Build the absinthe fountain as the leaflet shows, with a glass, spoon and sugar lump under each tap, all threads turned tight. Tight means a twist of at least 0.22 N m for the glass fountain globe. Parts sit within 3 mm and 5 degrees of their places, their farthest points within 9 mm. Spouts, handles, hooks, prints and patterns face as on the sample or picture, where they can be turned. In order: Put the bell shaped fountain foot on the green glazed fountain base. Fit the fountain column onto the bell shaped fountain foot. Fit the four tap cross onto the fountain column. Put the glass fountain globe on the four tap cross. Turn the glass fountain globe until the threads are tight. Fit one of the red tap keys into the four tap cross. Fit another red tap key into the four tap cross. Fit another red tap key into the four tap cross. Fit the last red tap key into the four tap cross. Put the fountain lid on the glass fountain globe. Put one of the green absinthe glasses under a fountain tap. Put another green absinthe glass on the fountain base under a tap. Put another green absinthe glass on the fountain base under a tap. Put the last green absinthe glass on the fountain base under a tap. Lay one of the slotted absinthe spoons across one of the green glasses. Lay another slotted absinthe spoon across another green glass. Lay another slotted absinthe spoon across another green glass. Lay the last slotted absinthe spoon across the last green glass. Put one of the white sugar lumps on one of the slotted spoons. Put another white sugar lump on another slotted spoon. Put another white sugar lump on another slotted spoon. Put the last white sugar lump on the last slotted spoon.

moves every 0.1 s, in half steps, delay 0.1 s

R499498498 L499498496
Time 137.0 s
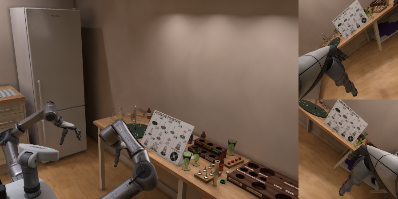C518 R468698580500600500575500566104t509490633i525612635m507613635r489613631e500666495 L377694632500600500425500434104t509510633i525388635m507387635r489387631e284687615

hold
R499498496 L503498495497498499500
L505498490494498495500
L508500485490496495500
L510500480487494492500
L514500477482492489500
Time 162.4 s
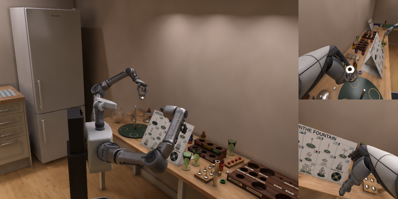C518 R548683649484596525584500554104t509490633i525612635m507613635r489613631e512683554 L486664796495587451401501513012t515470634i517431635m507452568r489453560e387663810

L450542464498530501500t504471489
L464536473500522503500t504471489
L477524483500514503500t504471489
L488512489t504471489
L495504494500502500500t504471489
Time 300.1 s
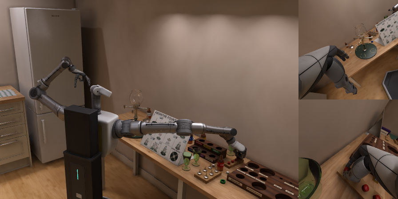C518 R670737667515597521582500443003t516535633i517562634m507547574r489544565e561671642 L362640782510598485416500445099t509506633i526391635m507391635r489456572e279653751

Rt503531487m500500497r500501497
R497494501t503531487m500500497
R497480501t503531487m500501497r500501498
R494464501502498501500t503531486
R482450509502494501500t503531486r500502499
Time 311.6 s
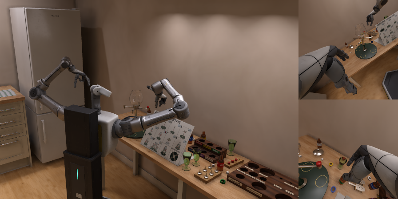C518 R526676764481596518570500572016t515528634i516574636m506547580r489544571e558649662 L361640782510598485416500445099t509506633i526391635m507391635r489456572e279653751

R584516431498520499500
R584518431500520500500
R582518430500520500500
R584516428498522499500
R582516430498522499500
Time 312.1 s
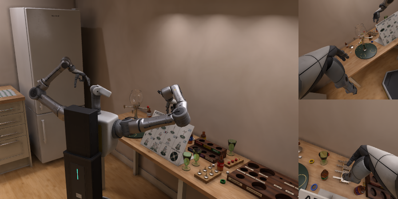C518 R549682745484596521582501557016t515528634i516574636m506547580r489544571e554650636 L361640782510598485416500445099t509506633i526391635m507391635r489456572e279653751

R582518430501520498500
R582520430501520498500
R582520430500520500500
R581522431498520499500e475500457
R581524431499522497500
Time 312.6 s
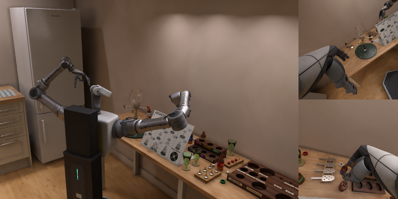C518 R572687727489596524591501541016t515528634i516574636m506547580r489544571e545649618 L361640782510598485416500445099t509506633i526391635m507391635r489456572e279653751

R581528431501522498500
R580530430500520500500
R579530432500520500500
R579532435498522499500
R580536433499522497500
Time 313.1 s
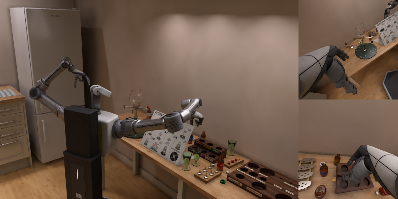C518 R597696706494596526598501520016t515528634i516574636m506547580r489544571e539648609 L361640782510598485416500445099t509506633i526391635m507391635r489456572e279653751

R577538434499520497500e497506493
R577536434501520498500
R579536435501520498500
R577536434498522499500
R576536435498522499500
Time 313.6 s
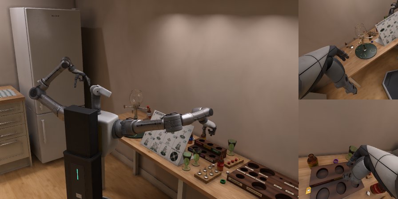C518 R620707688499596526600501501016t515528634i516574636m506547580r489544571e539649609 L361640782510598485416500445099t509506633i526391635m507391635r489456572e279653751

R578536436499520497500
R578538436501520498500
R576538435501520498500
R576536435499522497500
R577536438499522497500
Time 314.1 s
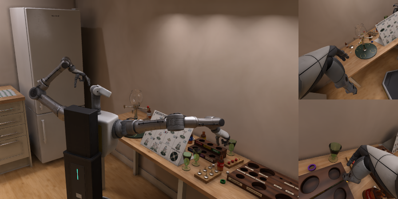C518 R639716672503596526599501484016t515528634i516574636m506547580r489544571e543650613 L361640782510598485416500445099t509506633i526391635m507391635r489456572e279653751

R572534442498520499500
R565530449499516497500
R547522462499512497500
R528512475501510498500
R514504490
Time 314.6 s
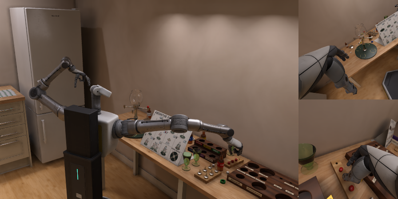C518 R658725657508597525595501468016t515528634i516574636m506547580r489544571e551656623 L362640782510598485416500445099t509506633i526391635m507391635r489456572e279653751

hold
R497498501498500499500
hold
R497498501
hold
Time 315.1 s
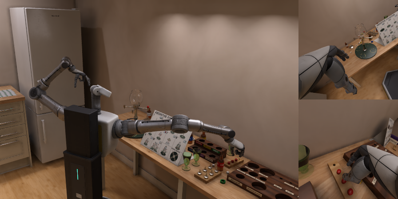C518 R660726656509597524594500466016t515528634i516574636m506547580r489544571e551657624 L362640782510598485416500445099t509506633i526391635m507391635r489456572e279653751

hold
hold
R496496499
R494496501
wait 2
R497496501
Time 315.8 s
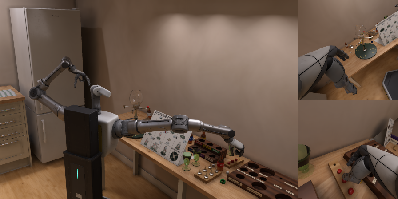C518 R659726656509597524594500466016t515528634i516574636m506547580r489544571e551657624 L362640782510598485416500445099t509506633i526391635m507391635r489456572e279653751

hold
R499502502
R504514512
R507526519
R508536520
R506538516
R503530509
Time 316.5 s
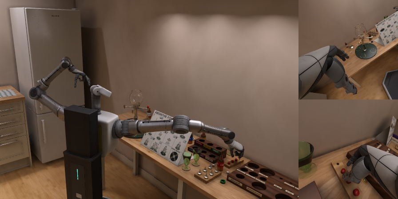C518 R661733661509597524594500466016t515528634i516574636m506547580r489544571e555660628 L362640782510598485416500445099t509506633i526391635m507391635r489456572e279653751

R499518504
hold
hold
hold
Rt501504500i500497500
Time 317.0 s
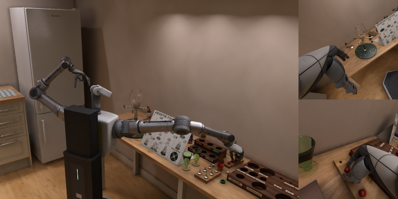C518 R662737661509597524594500466016t515528634i516574636m506547580r489544571e555661629 L362640782510598485416500445099t509506633i526391635m507391635r489456572e279653751

Rt501506500i500494500
hold
Rt501505500i501494500
Rt501505500i501494500
Ri501494500
Rt500503499i500495499
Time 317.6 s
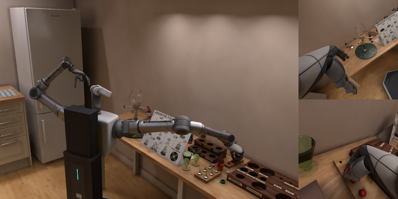C518 R662737662509597524594500466005t516535635i517567636m506547580r489544571e555661629 L362640782510598485416500445099t509506633i526391635m507391635r489456572e279653751

Rt501516494i502482493m500500498r500500498
Rt503529487i505471486m501500496r500500497
Rt504535484i507467483r500500497
Rt504534484m500500497r500500497
Rt504534484m500500497r500500497
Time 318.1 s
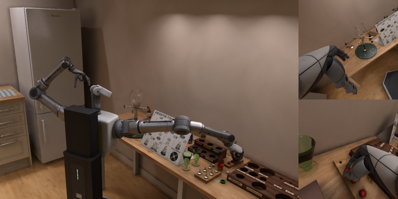C518 R662737662509597524594500466002t516537634i517564635m507547577r489544569e555661629 L362640782510598485416500445099t509506633i526391635m507391635r489456572e279653751

Rt504534484m500500497r500500497
Rt504534484m500500497r500500497
Rt504533484m500500497r500501497
R498490499t504533484m500500497r500501497
R497476501t504533484m500500497r500501497
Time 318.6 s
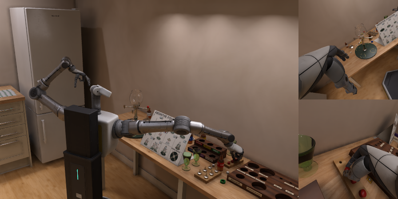C518 R662737662509597524594500466002t516537634i517564635m507548572r489544564e555661629 L362640782510598485416500445099t509506633i526391635m507391635r489456572e279653751

R491460503500498500500t504533485m500500497
R473452511500496500500t504533485m500501497r499501499
R455450521500494500500t504533485r499502499
R436446532500490500500t504533485
R421442539502488501500t504533485e463474447
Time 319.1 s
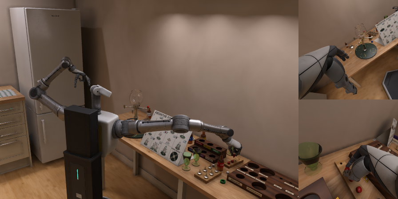C518 R657728664508597524595500469003t516537634i517564635m507549568r489546561e552657624 L362640782510598485416500445099t509506633i526391635m507391635r489456572e279653751

R415440542502486501500t503533485e462480446
R414440544502486501500t503533485e464484452
R414440544499486502500t503533485e469486460
R412442542501486503500t503533485
R414442544501486503500t503533485
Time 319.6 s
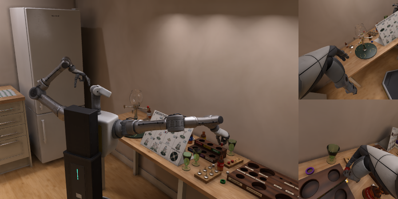C518 R635712675507597525598499480003t516537634i517564635m507549568r488547560e542651611 L361640782510598485416500445099t509506633i526391635m507391635r489456572e279652751

R414442544501486503500t503533485
R414442544501486503500t503533485
R414442544501486503500t503533485
R414442544501486503500t503533485i507467483e491502489
R414442544501486503500t503533485e496504492
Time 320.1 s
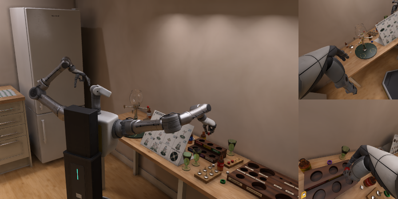C518 R612697687503596526600499492003t516537634i517564635m507549568r488547560e535648604 L361640782510598485416500445099t509506633i526391635m507391635r489456572e279653751

R414442544499484502500t503533485e499502497
R414440544499484502500t503533485
R414442544501486503500t503533485
R414442544501486503500t503533485
R414444544501486503500t503533485
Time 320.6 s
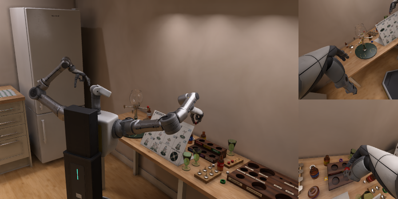C518 R587680700500597526600499506003t516537634i517564635m507549568r488547560e535648604 L361640782510598485416500445099t509506633i526391635m507391635r489456572e279653751

R413442545501486503500t503533485
R414442544499486502500t503533485
R414442544499484502500t503533485e537504549
R413442545501484503500t503533485e542504559
R414444544501486503500t503533485
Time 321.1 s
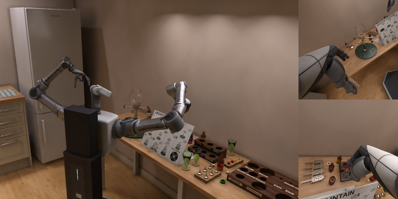C518 R566666711497597526599499517003t516537634i517564635m507549568r488547560e541648612 L361640782510598485416500445099t509506633i526391635m507391635r489456572e279653751

R414444544499486502500t503533485
R413444545499484502500t503533485
R410448546499484502500t503533485
R407456546499484502500t503533485
R405468550499484502500t503533485e519476606
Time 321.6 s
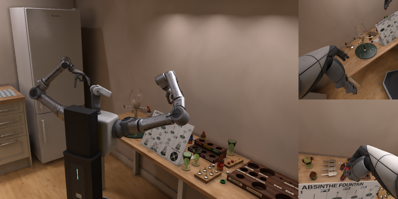C518 R543651723493597525596499529003t516537634i517564635m507549568r488547560e552646634 L361640782510598485416500445099t509506633i526391635m507391635r489456572e279653751

R402482550499484502500t503533485e504464589
R400496549499484502500t503533485e492456574
R403512549501484503500t503533485e485454559
R406528548501484503500t503533485e484460557
R410540546500486500500t502533485e487470566
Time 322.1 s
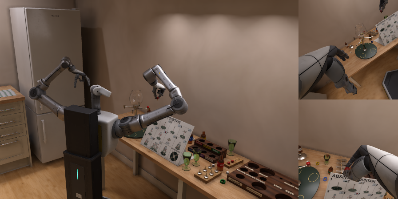C518 R515649738489597523590499544003t516537634i517564635m507549568r488547560e551634660 L361640782510598485416500445099t509506633i526391635m507391635r489456572e279653751

R414548544499486502500t502533485
R416552543501486503500t502533485
R418554544501486503500t502533485
R416554543501486503500t502533485
R415554545501486503500t502533485e473494592
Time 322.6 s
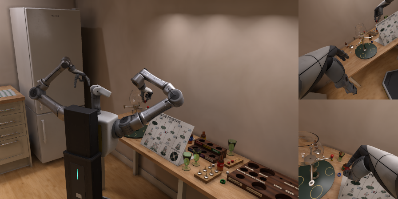C518 R491662751487597521584500555003t516537634i517564635m507549568r488547560e547630683 L361640782510598485416500445099t509506633i526391635m507391635r489456572e279653751

R419554542500486500500t502533485e468494589
R425550537500486500500t502533485
R437540530502490501500t502533485
R458528520501494503500t502533485
R476516511501494503500t502533485
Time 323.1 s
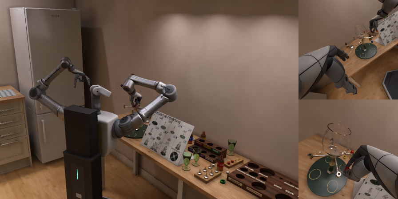C518 R472675761485597520578500563003t516537634i517564635m507549568r488547560e539629701 L361641782510598485416500445099t509506633i526391635m507391635r489456572e279653751

R491506503t502533485
Rt502533485
Rt502533485
Rt502533485
Rt502533485
Rt502533485
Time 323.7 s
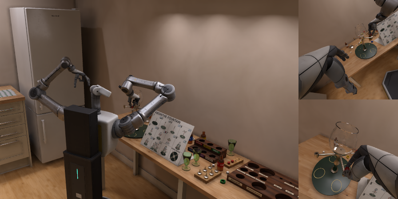C518 R469677763483597519576500565003t516537634i517564635m507549568r488547560e538630705 L361640782510598485416500445099t509506633i526391635m507391635r489456572e279653751

Rt502533485
Rt502533485
R503500495t502533485
R504500493t502533485
Rt502533485
R502498497t502533485
Rt502533485
